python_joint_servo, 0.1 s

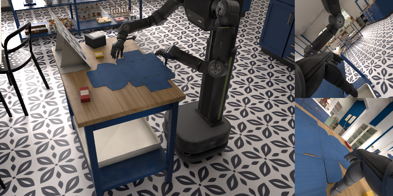R joints 16 40 -21 86 87 -46 -56, 539 -225 807, 23 27 -93, 60 72 36, 81, tips 12 -10 103, 18 89 104, 3 90 105, -11 90 102, -24 88 86. L joints 12 23 -60 112 55 -46 -39, 276 -104 789, 0 -38 -93, 0 93 -38, 81, tips 13 10 103, 18 -89 104, 3 -90 105, -11 -90 102, -24 -88 86. Torso joints 732. Base. Camera 1031 1338 1651, -33 -74 -59, -91 41 0
right.servo_j([0.276, 0.696, -0.373, 1.500, 1.511, -0.802, -0.971])
right.gripper.move(0.081)
right.move_thumb(0.012, -0.010, 0.103)
right.move_index(0.018, 0.089, 0.104)
right.move_middle(0.003, 0.090, 0.105)
right.move_ring(-0.011, 0.090, 0.102)
right.move_little(-0.024, 0.088, 0.086)
left.servo_j([0.208, 0.403, -1.045, 1.947, 0.954, -0.796, -0.678])
left.gripper.move(0.081)
left.move_thumb(0.013, 0.010, 0.103)
left.move_index(0.018, -0.089, 0.104)
left.move_middle(0.003, -0.090, 0.105)
left.move_ring(-0.011, -0.090, 0.102)
left.move_little(-0.024, -0.088, 0.086)
torso.move(0.732)
base.move(0.000, 0.000, 0.000)

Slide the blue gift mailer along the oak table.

right.servo_j([0.254, 0.687, -0.364, 1.509, 1.526, -0.787, -0.991])
right.move_thumb(0.016, -0.012, 0.103)
left.servo_j([0.222, 0.401, -1.040, 1.943, 0.968, -0.805, -0.676])
